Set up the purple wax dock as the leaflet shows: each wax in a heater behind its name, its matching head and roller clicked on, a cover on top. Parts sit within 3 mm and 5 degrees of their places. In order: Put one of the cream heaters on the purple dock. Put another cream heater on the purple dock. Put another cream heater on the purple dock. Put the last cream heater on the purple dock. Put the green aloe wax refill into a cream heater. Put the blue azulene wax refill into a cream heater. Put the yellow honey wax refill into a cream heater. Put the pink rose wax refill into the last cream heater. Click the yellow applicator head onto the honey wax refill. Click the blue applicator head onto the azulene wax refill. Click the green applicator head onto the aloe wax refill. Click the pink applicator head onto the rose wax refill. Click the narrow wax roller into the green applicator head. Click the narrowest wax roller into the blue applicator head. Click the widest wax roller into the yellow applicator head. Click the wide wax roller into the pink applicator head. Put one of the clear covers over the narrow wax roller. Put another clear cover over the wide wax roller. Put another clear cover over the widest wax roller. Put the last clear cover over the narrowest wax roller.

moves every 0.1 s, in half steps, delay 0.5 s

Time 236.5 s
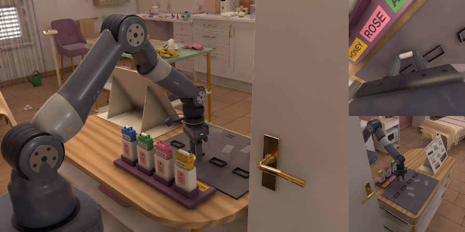C521 R511652525501600500468500595039e466533484

R498514498
R500516500
R500512500500500500514
R500508498
hold
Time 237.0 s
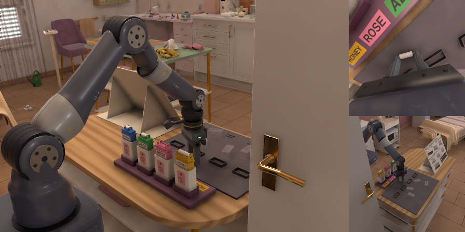C521 R510654525500600500468500595039e467534484

hold
R498498498
R493494497
R489492496502506500500
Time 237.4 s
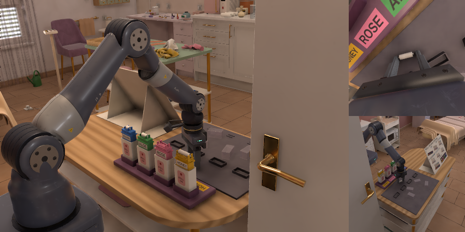C521 R510657525500600500468500595053e468536485

R491494497502544500500
R496498499500582500500
R500500498500598500500
R500500498500602500497
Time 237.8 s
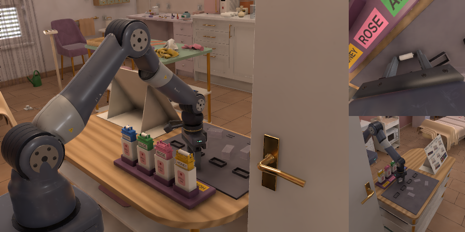C521 R509657525500600500468500595053e467535485

R500498498500602500500
R500498498500604500480
R500498498500602500500
R498498498500594500500
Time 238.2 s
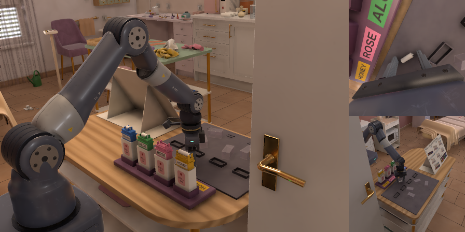C521 R508656525500600500520500598053e467534485

R498498498500558500500
hold
hold
R500500498500500500500
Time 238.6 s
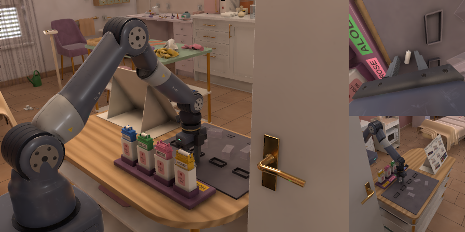C521 R508656525500600500583500555033e467534485

hold
R500498498
R502498498
R504498497500500500470
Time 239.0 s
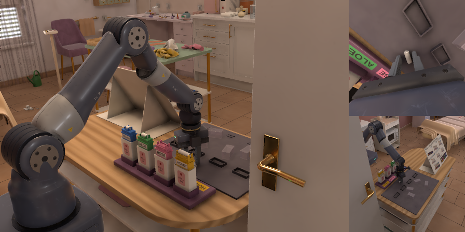C521 R508656525500600500595500532030e467534485

hold
hold
R500498498
hold
hold
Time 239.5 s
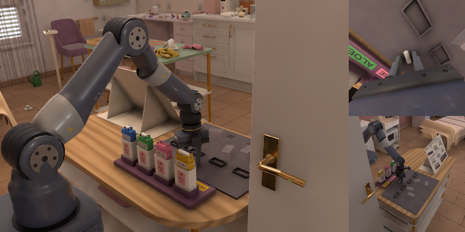C521 R509656525500600500595500532029e467535485

R497494496
R493478491502496500500
R485456482502492500500
R475434470500488500500
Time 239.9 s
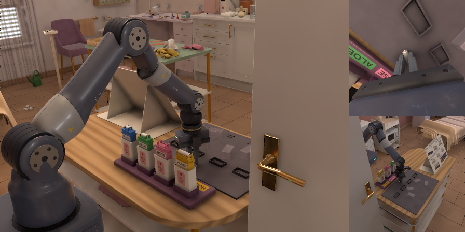C521 R509656525500600500595500532012e467535485

R465418461498484502500
R463412455498482502500
R460408454500480500500
R461410456500480500500
R460414454500480500500
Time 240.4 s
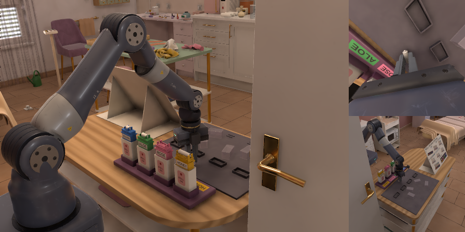C521 R507649522501600500593499536012e463527480

R455426448498478500500
R451444445498476502500
R456472450500478502500
R470498462500484500500
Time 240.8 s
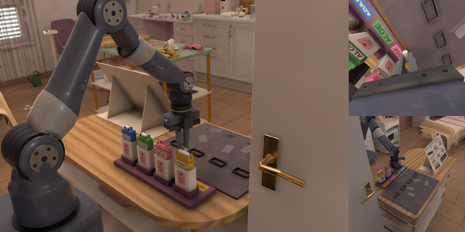C521 R499630513501600501587499549012e450512468

R485506480498490500500
R495502493
hold
hold
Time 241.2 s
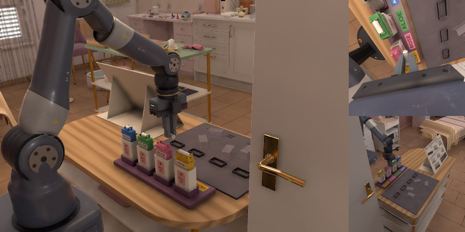C521 R489615502500600500578500563012e438504456

hold
hold
R502500500
hold
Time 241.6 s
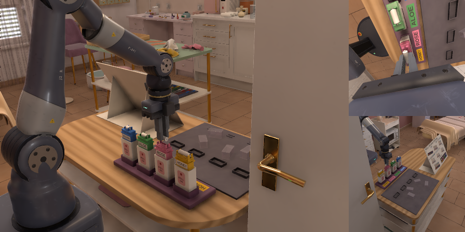C521 R486616498500600500574500568012e437503455

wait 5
R498510500502502500500
R498518500
R498522500
R500520500
R500512498
hold
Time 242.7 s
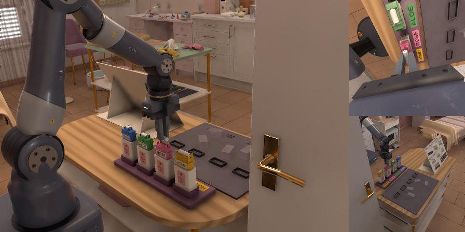C521 R486617498500600500574500568012e437503455

hold
hold
R502476500
R507456505
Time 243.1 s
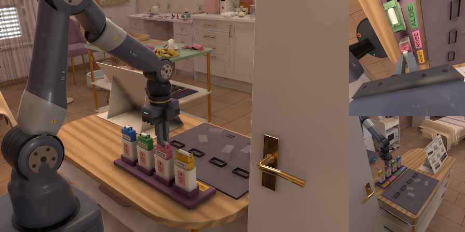C521 R486621498500600500574500567012e439504457

R528468524
R551498542
R556540546
R551574541
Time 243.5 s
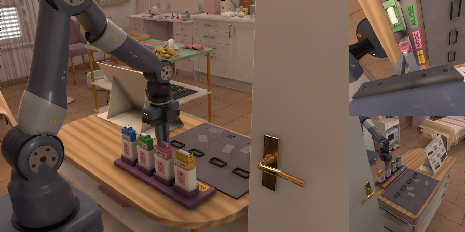C521 R486621498500600500574500567012e438504456

R546590537
R544594538
R542592536
R540590534
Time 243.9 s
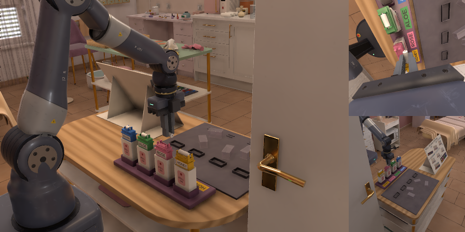C521 R493617505500600500574500567012e445507462

R535580529
R526568522
R516548512
R504528501
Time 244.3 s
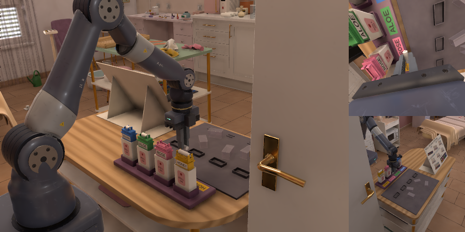C521 R503637513499600500574500567012e459521474

R500512498
hold
hold
R498498498
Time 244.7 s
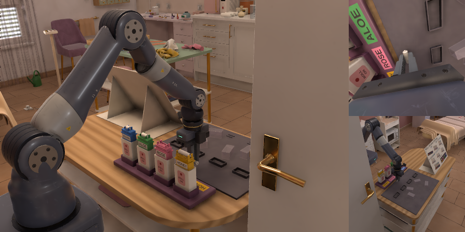C521 R510654519500600500574500567012e468532482

hold
hold
hold
R498498498
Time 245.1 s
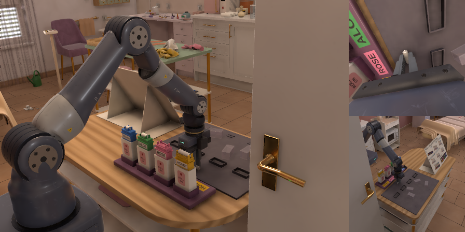C521 R510656519500600500574500567012e468533482

hold
hold
hold
R500498498500500500513
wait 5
R500498498500500500475
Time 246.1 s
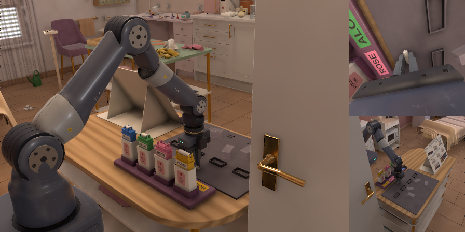C521 R510656519500600500574500567023e468533482

hold
hold
hold
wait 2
R495488495
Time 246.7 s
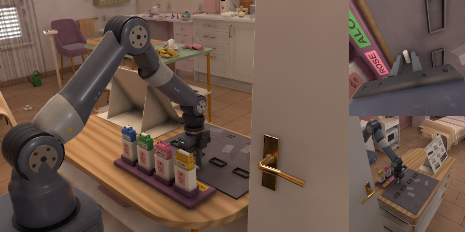C521 R511656519500600500574500567017e468533482

R488468490
R479446481
R467424473
R462414467
R460410464
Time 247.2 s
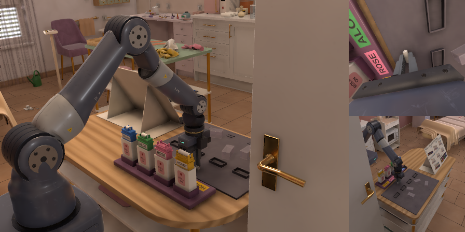C521 R510655519500600500574500567012e468532482

R460412464
R458412464
R455418461
R448432456
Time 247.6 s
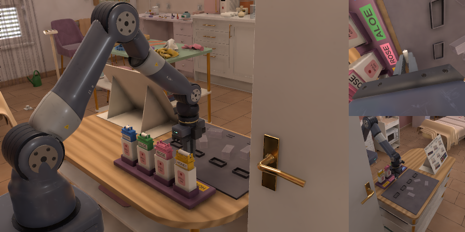C521 R504640514500600501574499567012e459520474

R450458455498498500500
R458486462
R472502476
R490504489
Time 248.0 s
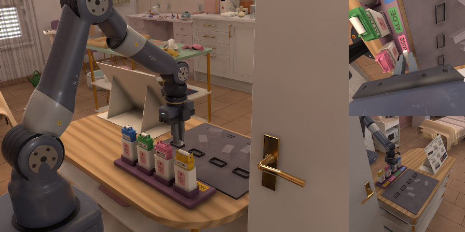C521 R495621506500600501574499567012e445508462

hold
hold
hold
hold
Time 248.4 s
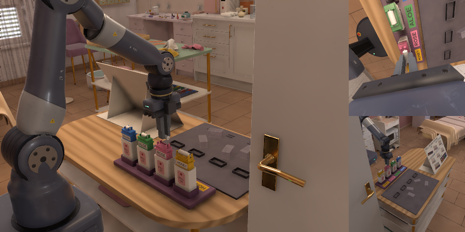C521 R486616498501600500574500568012e437503455

hold
R500500500
hold
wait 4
R500506498
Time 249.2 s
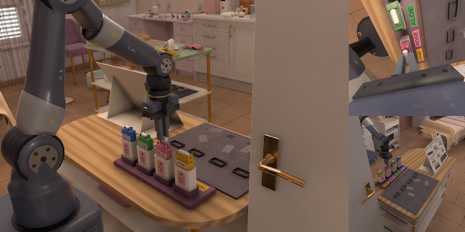C521 R486616498500600500574500568012e437503455

R500512500500502500500
hold
R500502498
R500500498
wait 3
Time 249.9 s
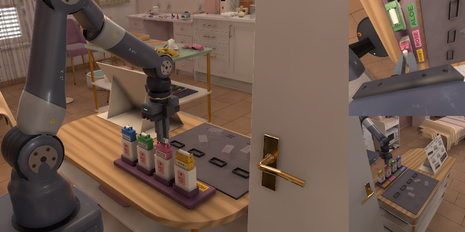C521 R486618498500600500574500567012e438503456

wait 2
R500504498
R500510498500498500500
R500514498
R500514498
hold
R500502500
